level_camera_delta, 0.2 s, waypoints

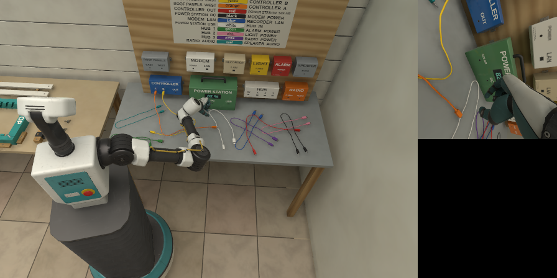R 7 1229 1123, 52 85 7, -12 -1 99, 12, tips 16 27 124, 15 66 125, 6 44 74, -10 41 66, -21 39 59. Base. Camera 2168, 1 80 60, 100 -1 0

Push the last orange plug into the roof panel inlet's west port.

R532535487503515503499t500499500i500500499m500499500r500500500l500500500 B500500500
